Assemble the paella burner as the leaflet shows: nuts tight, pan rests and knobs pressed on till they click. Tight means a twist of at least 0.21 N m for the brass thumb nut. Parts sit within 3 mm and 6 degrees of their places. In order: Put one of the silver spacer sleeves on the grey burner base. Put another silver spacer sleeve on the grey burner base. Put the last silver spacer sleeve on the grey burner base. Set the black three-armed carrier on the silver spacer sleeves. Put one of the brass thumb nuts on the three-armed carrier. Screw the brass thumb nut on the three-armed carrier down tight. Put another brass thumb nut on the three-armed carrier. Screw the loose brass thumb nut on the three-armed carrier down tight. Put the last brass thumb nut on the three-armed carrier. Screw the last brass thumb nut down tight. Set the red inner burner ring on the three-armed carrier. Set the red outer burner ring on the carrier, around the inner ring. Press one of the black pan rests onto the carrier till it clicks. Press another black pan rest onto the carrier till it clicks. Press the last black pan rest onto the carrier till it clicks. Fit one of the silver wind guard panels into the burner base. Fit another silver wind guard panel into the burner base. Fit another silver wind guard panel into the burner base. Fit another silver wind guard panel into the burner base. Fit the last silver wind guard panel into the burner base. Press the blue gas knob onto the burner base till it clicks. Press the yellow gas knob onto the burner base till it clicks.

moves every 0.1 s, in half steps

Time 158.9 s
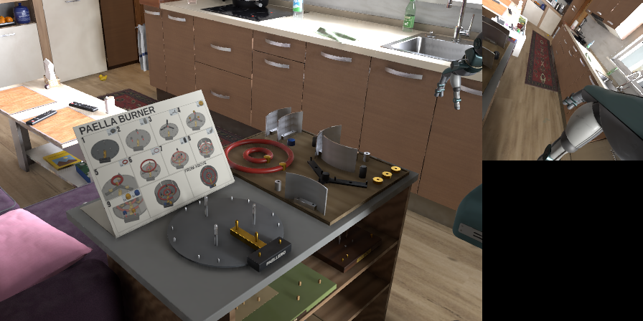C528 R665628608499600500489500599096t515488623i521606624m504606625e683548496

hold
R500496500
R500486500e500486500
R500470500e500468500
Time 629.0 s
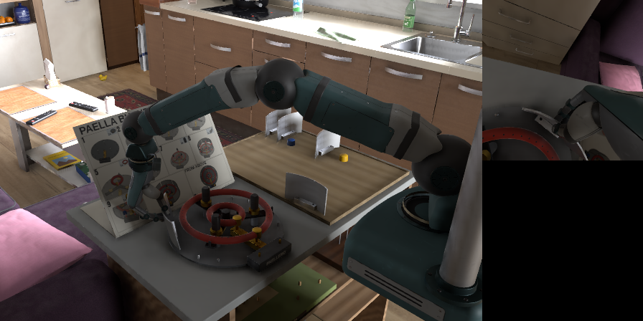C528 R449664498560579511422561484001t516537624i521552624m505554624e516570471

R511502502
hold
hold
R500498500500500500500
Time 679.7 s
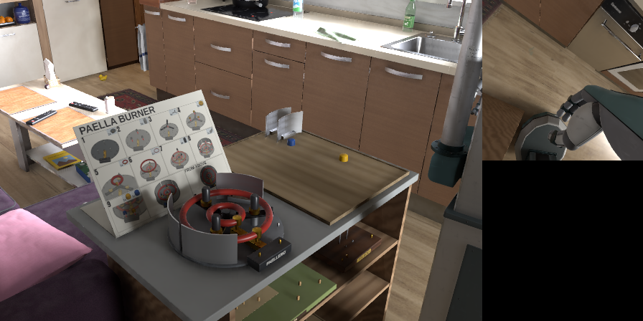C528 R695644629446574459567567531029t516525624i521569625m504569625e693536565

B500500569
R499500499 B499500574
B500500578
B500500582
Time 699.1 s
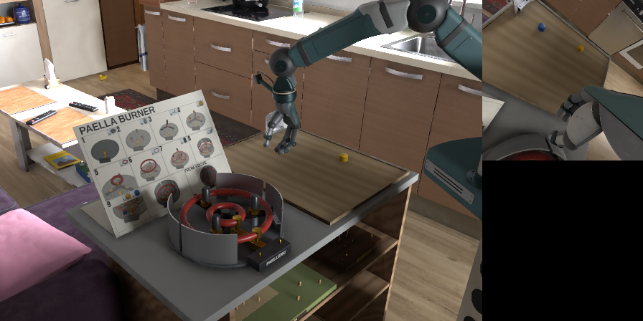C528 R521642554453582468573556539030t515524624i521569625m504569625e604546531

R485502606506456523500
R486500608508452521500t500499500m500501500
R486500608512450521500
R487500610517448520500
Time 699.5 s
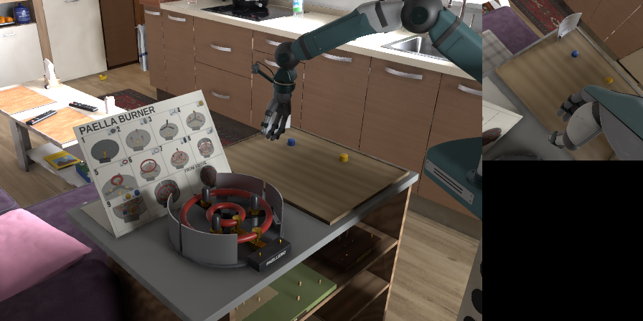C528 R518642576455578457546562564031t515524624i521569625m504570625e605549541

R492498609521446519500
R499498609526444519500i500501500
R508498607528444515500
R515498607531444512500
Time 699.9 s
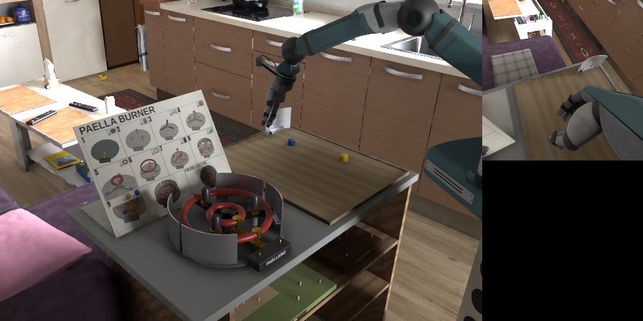C528 R519642598464582455509551585032t515524624i521570625m504570625e607552550

R519500606534446510500
R521498605536448506500t500499500m500501500
R522498603538450502500
R520498601540452501500
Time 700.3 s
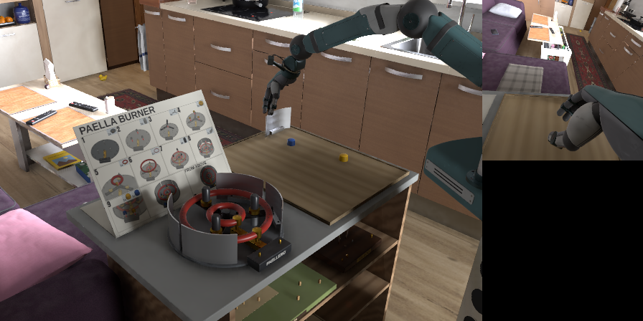C528 R524642620477591466473528592033t515523624i521570625m504571625e611556558

R522498603540454498500
R523498601538458495500i500501500
R522498603537462493500
R522500600536466492500
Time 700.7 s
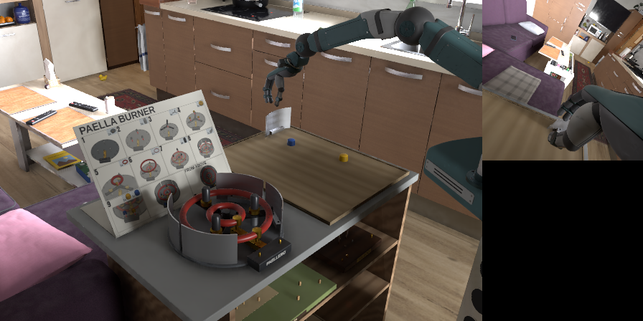C528 R528642639487598484450507586033t515523624i521571625m504571625e613562566

R521500595533472491500
R521500588529478492500
R519504578524484493500
R515510566518488494500
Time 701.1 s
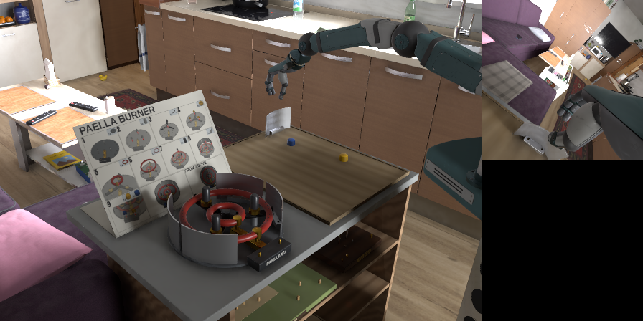C528 R532642660495600504435493576034t515523624i521571625m504571625e614572573

R510520545512492496500
R506528525509496499500
R503522510504498499500
hold
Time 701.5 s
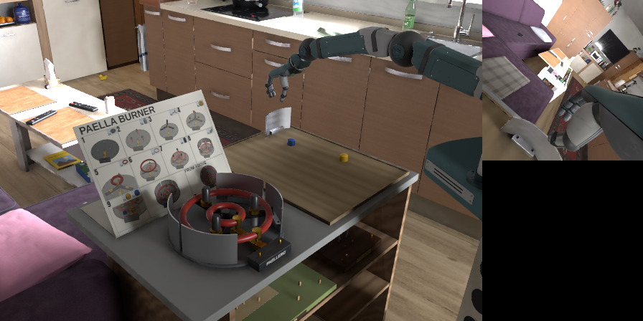C528 R533647665497600509432491573034t515523624i521571625m504571625e614580576

hold
hold
R500520497
R499542496
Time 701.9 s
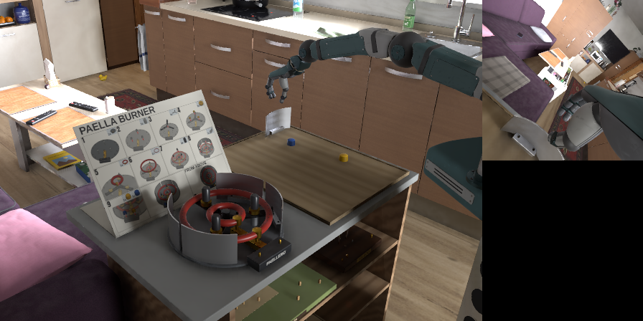C528 R534649665496600509432491573034t515523624i521571625m504571625e614580576

R498556497
R499558498
R500552500500500500500
R500544500
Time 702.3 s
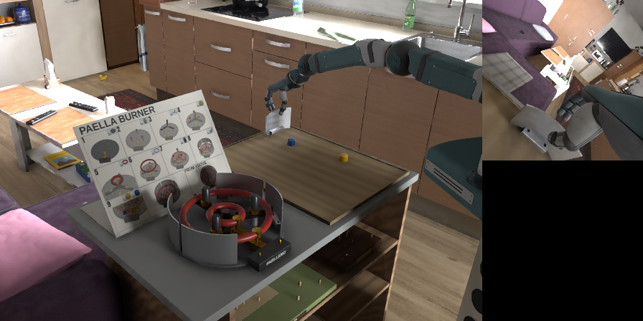C528 R533660665497600509432491573034t515523624i521571625m504571625e613586576

R500532500
R500524500
R500514500
hold
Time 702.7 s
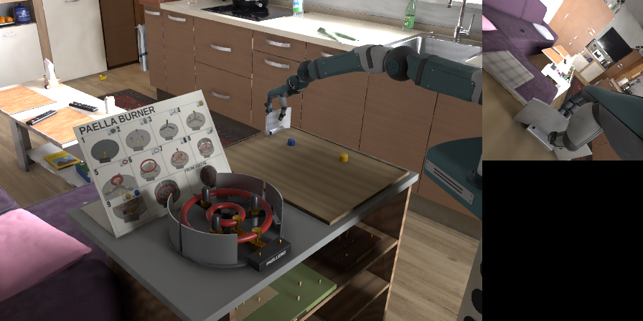C528 R533665665497600509432491573034t515523624i521571625m504571625e612590577

hold
hold
Rt500505500i500496500m500495500
hold
Ri500496500m500495500
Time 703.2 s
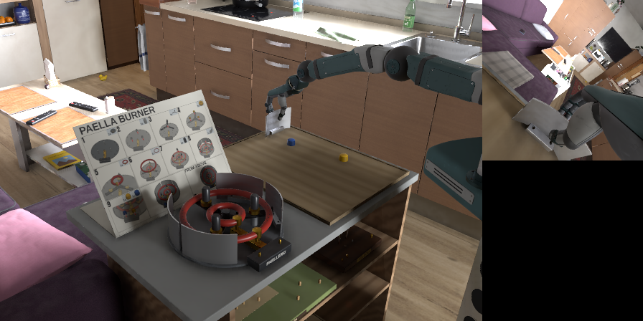C528 R533665665496600509432491573026t515527624i521568625m504567625e612590577

Rt500504500i500496500m500495500
Ri500496500m500495500
Rt500504500i500496500m500495500
Rt500504500i500496500m500495500
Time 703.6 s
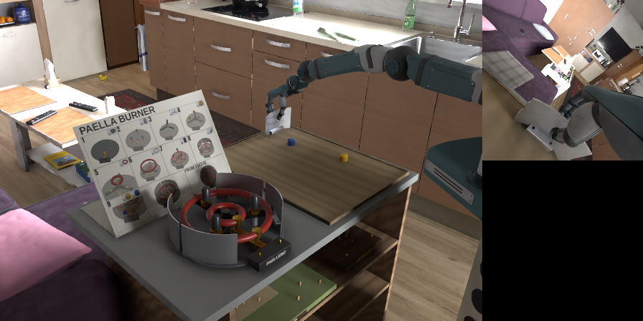C528 R533665665496600509432491573016t515531624i521563625m504561625e612590577

Rt500504500i500496500m500495500
Rt500504500i500495500m500495500
Rt500504500i500495500m500494500
Rt500504500i500495500m500494500
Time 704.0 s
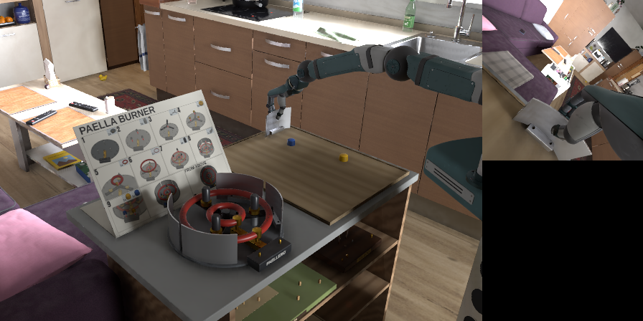C528 R533665665496600509432491573005t515536624i521558625m504554626e612590577

Rt500504500i500495500m500495500
Rt500504500i500495500
Rt500500499i500496500
Rt500505498i499497498m501496498
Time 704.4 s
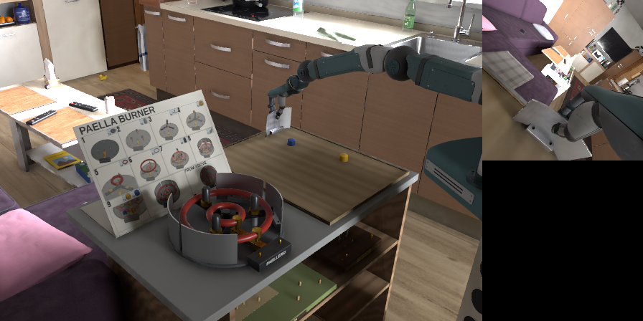C528 R533665665496600509432491573001t515537624i521553626m504552626e612590577

Rt501511496i499495497m501494497
Rt502516494i499493496m501494496
hold
Rt501514495m500494497
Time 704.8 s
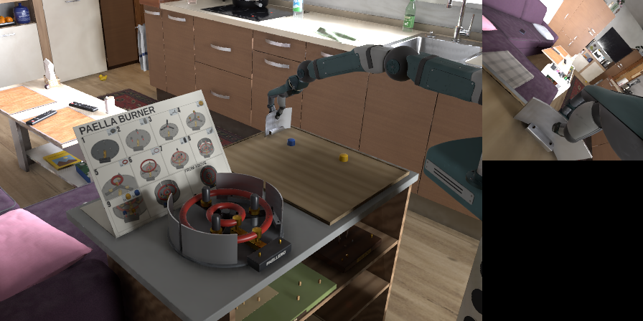C528 R533665665497600509432491573000t516539623i521552624m504551625e612590577

hold
hold
R500474500
R500448500
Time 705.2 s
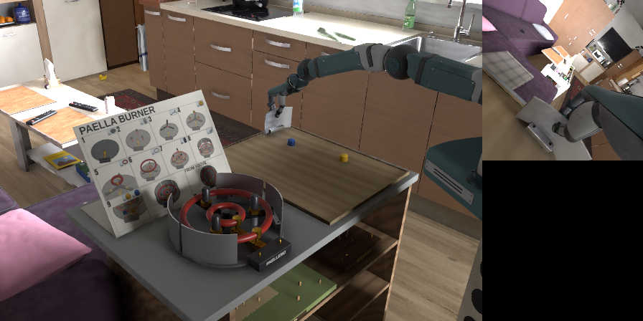C528 R533662665496600509432491573000t516539624i521552624m504551625e613589577

R502424499
R502416499
R502410499
R502412499
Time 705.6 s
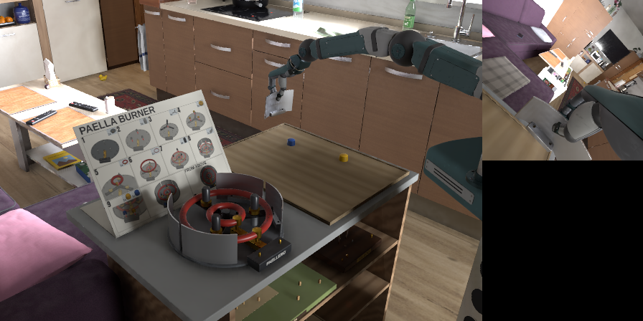C528 R533645664496600509432491573000t516539624i521552624m504551625e614579575

R500418500
R500432500
R500460500
hold
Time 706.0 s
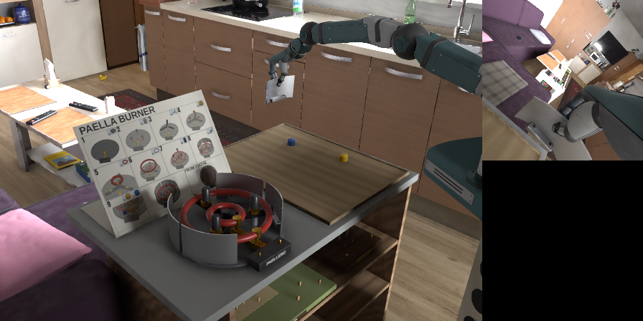C528 R533633664496600509432491573000t516539624i521552624m504551625e615574574

hold
hold
R496498473500496500500
R489498447500494500500
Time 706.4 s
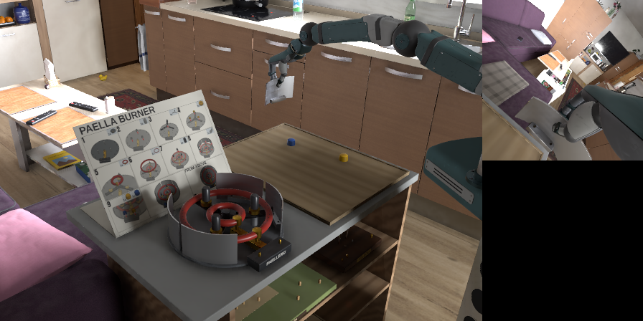C528 R532633661496600509431491572000t516539624i521552624m504551625e615572573

R483496421500490500500
R482498410500490500500
R480498399500488500500
R478498393500486500500
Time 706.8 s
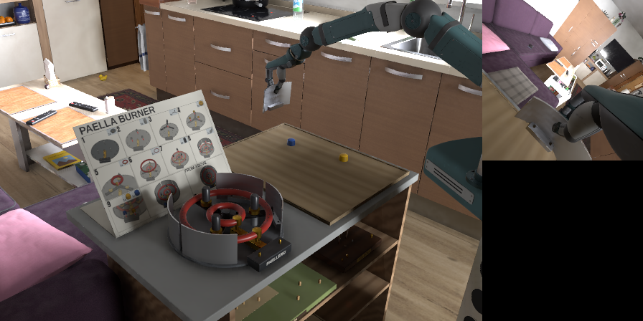C528 R529633642495599509426490566000t516539624i521552624m504551625e615557564

R475498390499486498500
R474500388499484498500
R474500388499484498500
R476498387499484498500
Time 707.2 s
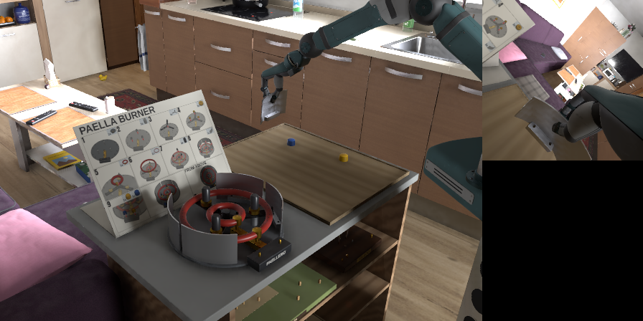C528 R524633619495599509419491557000t516539624i521552624m504551625e615547554

R474498388499484498500
R474500388500484500500
R476500387500484500500t499513496i500494498m501494497
R477498386499482498500
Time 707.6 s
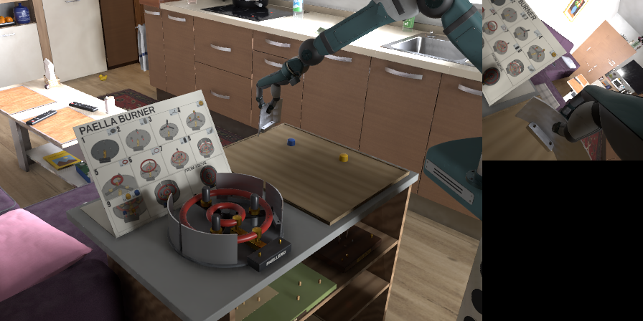C528 R519633596493599508412491547000t515539624i521553625m504551625e615540544

R480498386499482498500
R482500385498482501500
R485498386498482501500
R486498384499482498500
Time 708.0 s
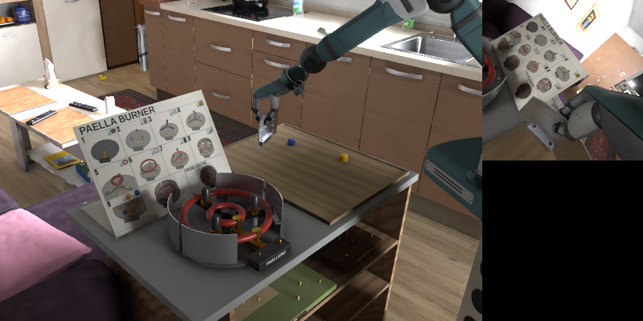C528 R516633573492599507407491535000t515539624i521553625m504551626e616536535

R489498385499480498500
R491500384500480500500
R491498384498480501500
R491500384497480500500
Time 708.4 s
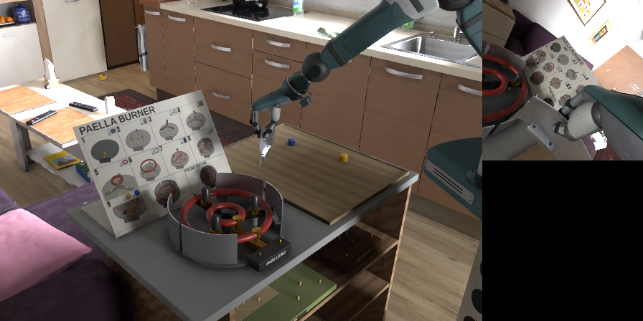C528 R514633553492599506403491523000t515539624i521553625m504551626e617533527

R491498384499480498500
R491500384500480500500
R491498384500480500500
R492500383500480500500
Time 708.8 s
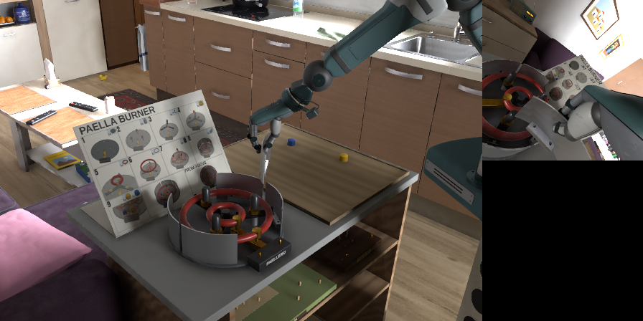C528 R512633527491600504401491507000t515539624i521553625m504551626e616532519

R492498383500480500500
R491498384500480500500
R491498391500480500500
R493500397500482500500
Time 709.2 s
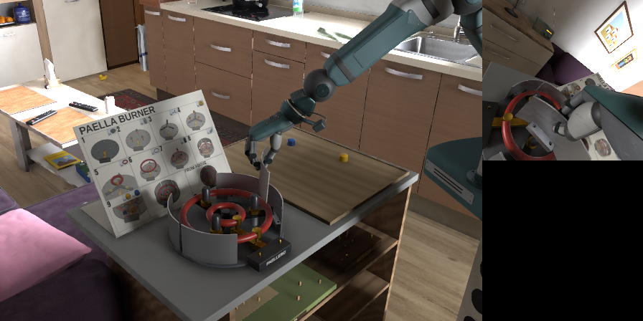C528 R510633504491600504401491492000t515539624i521553625m504551626e615532511

R494500409498486501500
R495500425498488501500
R499498454
R500498480
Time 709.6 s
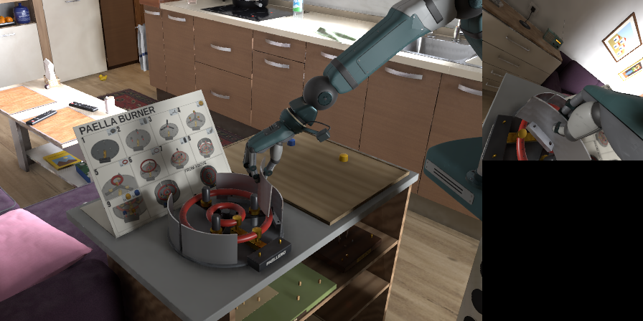C528 R509634492490600502402491485000t515539624i521553625m504551626e614533507

hold
R500498497500500500500
R500498500
Rt500513494 B500500496
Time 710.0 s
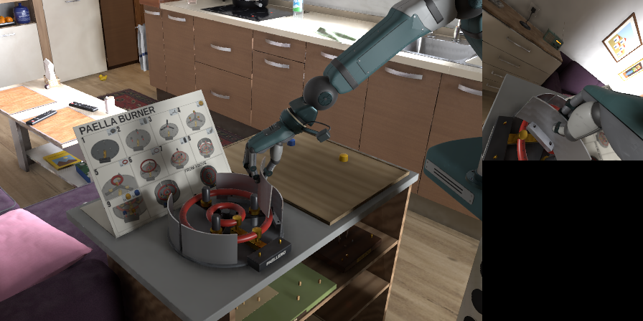C528 R509633491490600502402491485000t515539624i521553625m504551626e614533506

B500500487
B500500476
B500500467
R501498502 B500500458
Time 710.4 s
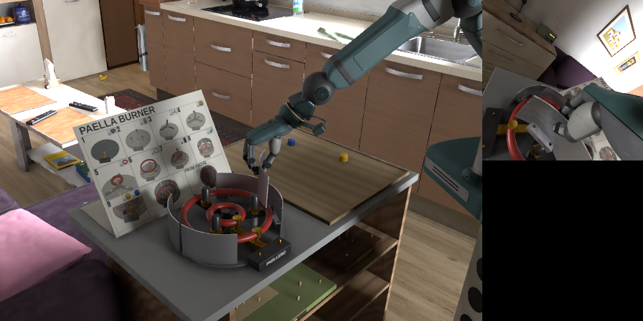C528 R509633501490600503401491491000t516539623i521553625m504551625e615533510

R501498502 B500500449
R501498504 B500500441
B500500434
B500500428
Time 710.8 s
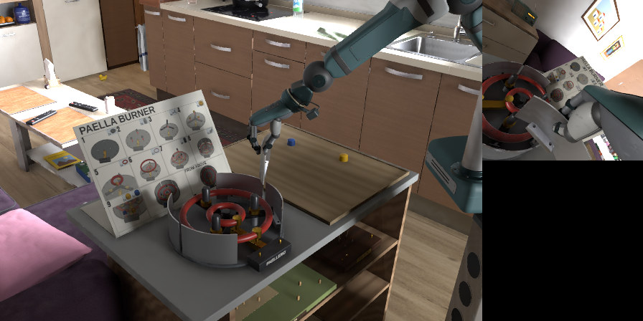C528 R513633532491600505401491510000t516539623i521553625m504551625e618533519

B500500424
B500500420
R502500501 B500500417
B500500415
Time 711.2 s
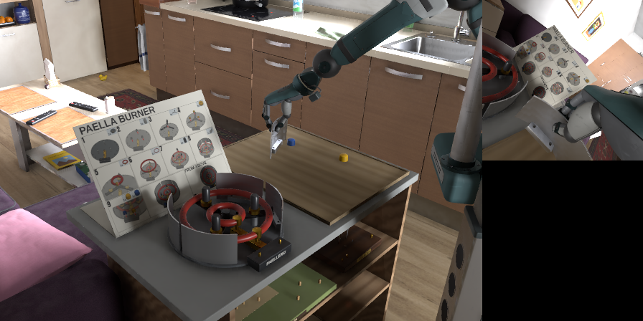C528 R525634568493600506406491533000t516539623i521553625m504551625e624533531

B500500416
B500500416
B500500418
B500500421
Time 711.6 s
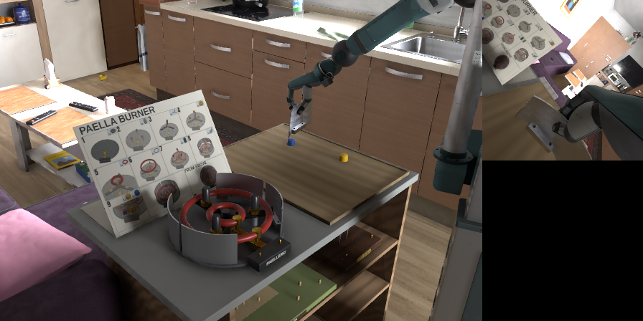C528 R546634601494600508417491554000t516539623i521553625m504551625e633533541

B500500425
B500500430
B500500437
R500498500 B500500445
